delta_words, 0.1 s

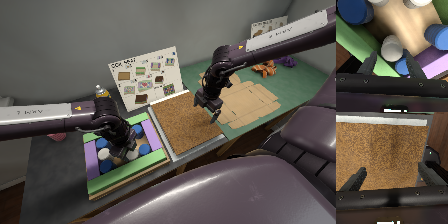R 175 515 372, 0 100 -1, 54 0 -84, 110. L -166 569 199, 0 100 0, 33 0 94, 61. Base. Head -25 54. Camera 689, 0 81 59, 100 0 0

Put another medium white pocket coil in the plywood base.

R right 0 tipaway 0 L up 6 tipaway 0 B500500500
